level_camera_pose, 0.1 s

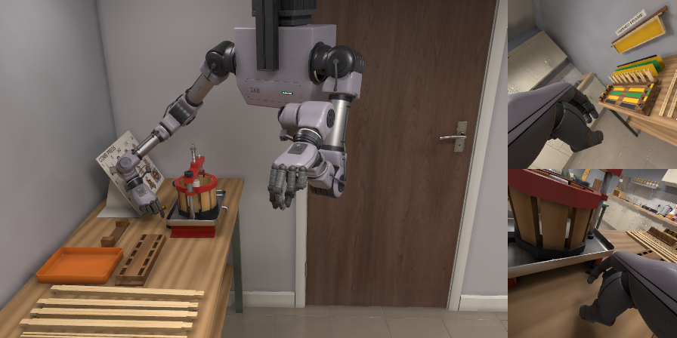R -415 776 1548, 22 96 17, 60 1 -80, 25, tips 15 19 124, 23 74 126, 5 44 74, -11 40 66, -27 38 59. L 53 405 848, -11 95 -28, 54 29 79, 22, tips 15 -28 124, 22 -66 126, 5 -65 125, -11 -40 66, -27 -37 60. Base. Camera 815, -1 36 93, 100 3 0
R396694637522596517560501420025t500500500i500500500m500500500r500500500l500500500 L513601462489595472554529579022t500500500i500500500m500500500r500500500l500500500 B500500500

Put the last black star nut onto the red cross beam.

R397694635532593515541500409025 Li500499500
